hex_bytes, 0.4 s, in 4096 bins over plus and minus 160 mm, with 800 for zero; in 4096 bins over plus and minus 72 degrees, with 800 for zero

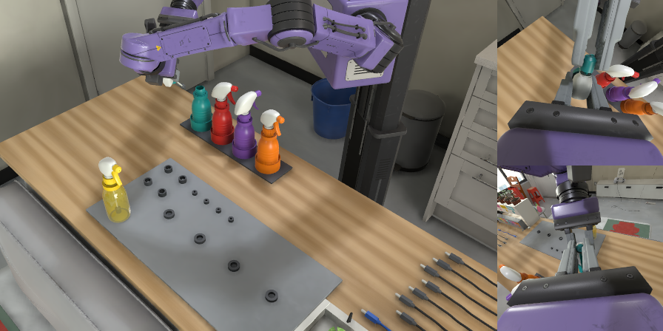R -200 631 1135, -21 38 -90, -97 -1 22, 14. L -203 691 1119, 15 71 69, 98 -1 -21, 29. Base. Camera 945, 0 67 74, 100 0 0

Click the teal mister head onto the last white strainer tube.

7AF7FA89C800800800FF588C8027F8800800800FFF800800800
